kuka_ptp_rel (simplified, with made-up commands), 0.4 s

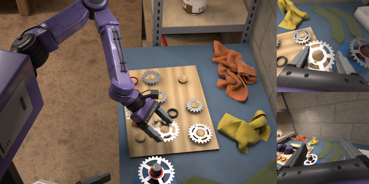R joints 132 88 56 136 -108 -11 -156, 505 -167 356, 73 68 -7, 69 -72 9, 94. L joints 113 64 50 128 18 55 67, 545 211 118, 75 -14 -64, -18 -98 0, 75. Torso joints 766. Base. Camera 673 -536 1210, -18 62 -76, 96 28 0

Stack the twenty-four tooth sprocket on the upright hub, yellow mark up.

R: PTP_REL {A1 0.01, A2 0.00, A3 0.06, A4 0.10, A5 -0.41, A6 -0.09, A7 0.48}
L: PTP_REL {A1 1.72, A2 -23.85, A3 7.72, A4 -8.58, A5 5.84, A6 25.13, A7 9.51}
L: GRIP(65.0)
